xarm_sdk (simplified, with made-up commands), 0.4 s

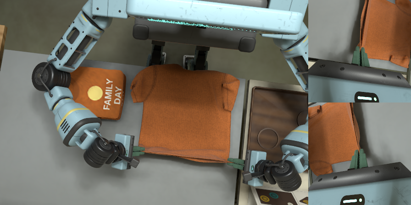R 530 -118 910, -6 57 -82, 100 -1 -7, 3. L 531 206 916, -6 -58 -81, -100 1 7, 2. Base. Camera 476 -81 2002, -11 -1 -99, -12 99 0
right.set_servo_cartesian([529.8, -118.4, 910.0, -175.0, -34.5, 86.9])
right.set_gripper_position(22)
left.set_servo_cartesian([530.7, 205.9, 915.6, 175.4, -35.3, -87.8])
left.set_gripper_position(19)
base.move(0.0, 0.0, 0.0)

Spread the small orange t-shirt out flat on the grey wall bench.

right.set_servo_cartesian([561.8, -123.3, 886.4, -173.9, -34.4, 86.3])
right.set_gripper_position(35)
left.set_servo_cartesian([563.1, 201.3, 892.3, 174.1, -35.4, -87.1])
left.set_gripper_position(0)
base.move(-0.3, 0.0, 0.0)
